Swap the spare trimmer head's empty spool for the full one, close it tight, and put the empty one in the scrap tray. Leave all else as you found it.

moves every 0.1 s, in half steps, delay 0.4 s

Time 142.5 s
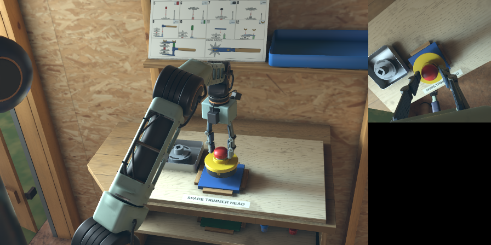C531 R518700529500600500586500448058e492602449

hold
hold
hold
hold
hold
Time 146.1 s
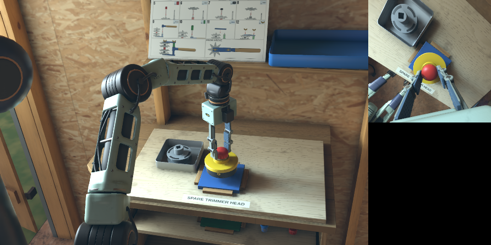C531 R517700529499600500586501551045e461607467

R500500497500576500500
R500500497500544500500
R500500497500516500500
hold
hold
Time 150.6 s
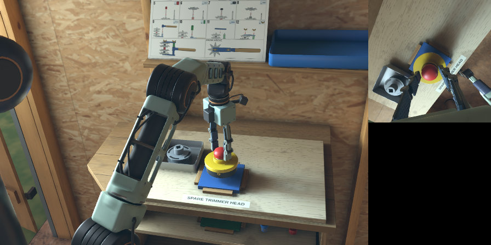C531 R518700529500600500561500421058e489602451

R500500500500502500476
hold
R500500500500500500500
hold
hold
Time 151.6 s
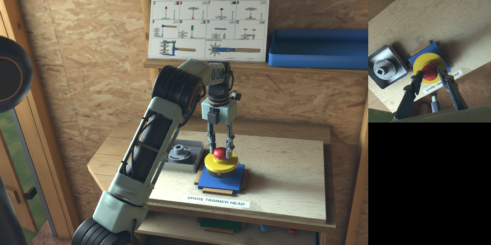C531 R518700529500600500586500448046e492602450

R500500500500574500500
R500500500500594500500
R500500500500604500500
R500500500501604501500
R500500500501608501500
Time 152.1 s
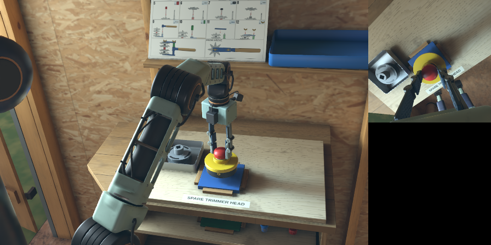C531 R518700529500600500576500435046e491602450

R500500500501606501500
R500500500501606501500
R500500500501606501500
R500500500501606501500e472500514
R500500500500606500500
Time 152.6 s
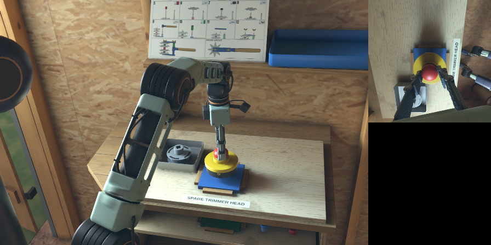C531 R518700529500600500491500400046e485601453

R500500500500606500500
R501500501500606500500
R501500501500606500500
R501500501500606500500
R501500501500606500500
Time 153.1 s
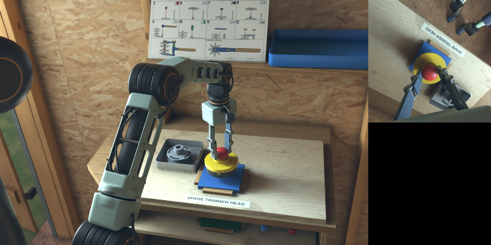C531 R518700529500600500412500453046e478601456

R501500501500606500500
R501500501501606501500
R501500501501608501500
R501500501501606501500
R503500500501604501500
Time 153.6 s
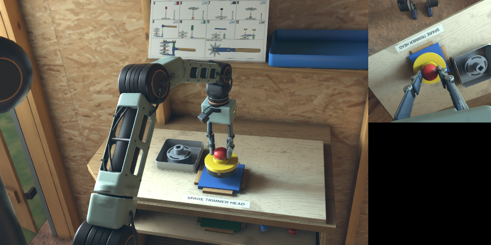C531 R517700529500600500413500549046e473601459

R503500500501606501500
R503500500501608501500e473510515
R501500499501608499500
R501500499501604499500
R501500499500598500500
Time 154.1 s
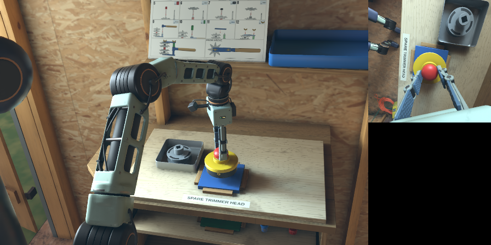C531 R517700529500600499493501600046e467603463

R501500499500590500500
R501500499500572500500
R501500499500556500500
R501500499499550499500
R501500499500546500500
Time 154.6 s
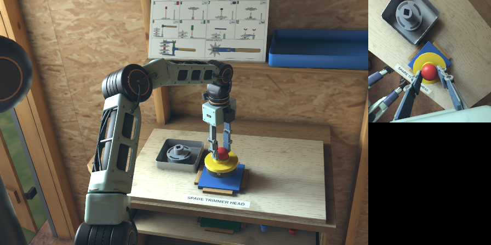C531 R517700529499600500579501562046e461606466

R501500499500546500500
R501500499500546500500
R501500499500546500500
R501500499499548499500
R501500499500548500500
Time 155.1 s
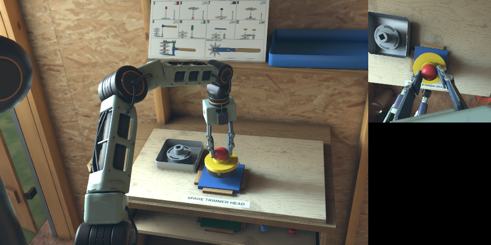C531 R518700529500600500599500511046e458608468

R501500499500546500500
R500500500500538500500
R500500500500530500500
hold
hold
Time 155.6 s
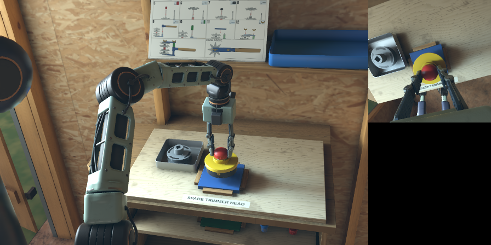C531 R518700529500600501595500469046e456610470

hold
R503500500500508500519
hold
hold
hold
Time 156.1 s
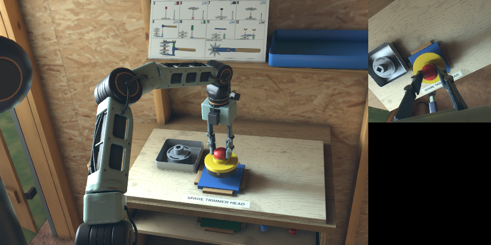C531 R517700529500600501588500452045e455610470

R497500500
hold
R500496500500500500503
R500486500
R499474499500498500508
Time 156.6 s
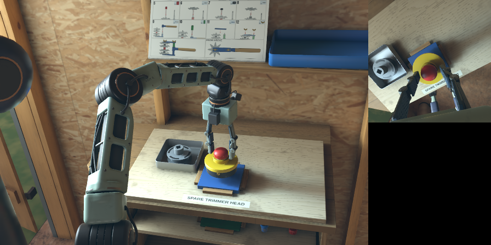C531 R518700529500600501586500449064e455611470

R497464494503494500500
R494458491511490500505
R492458486517486500500
R489462480521480499500e481442449
R486472477525476497503e481440440
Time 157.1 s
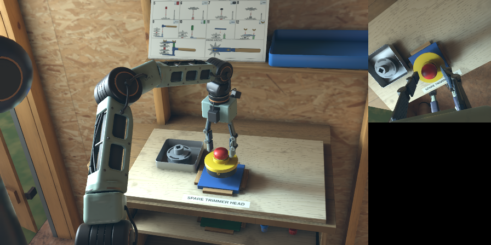C531 R518698529500600501587500450072e455609469

R486476474527476496505
R485476473527476496500
R486476474527476496503
R486476474527476493500
R488476473527476490500
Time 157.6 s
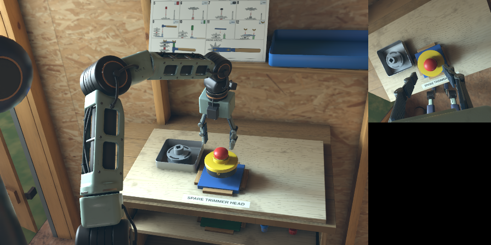C531 R515688525499598517593507464081e451596457

R485476476527478490500
R489478477526480492504
R489480480523482492500
R492484483517486492500
R493490490511490494500
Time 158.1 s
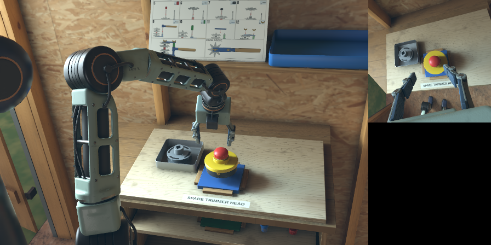C531 R511681518498591542599507489085e452581436

R496494496
R499498499503498500500
hold
hold
hold
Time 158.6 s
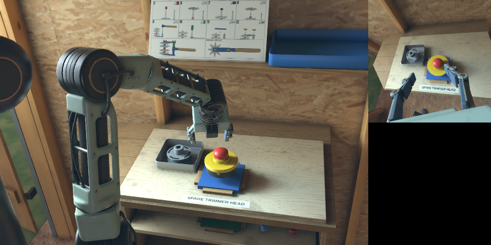C531 R509677513497581559600500504089e455575420

hold
hold
hold
hold
hold
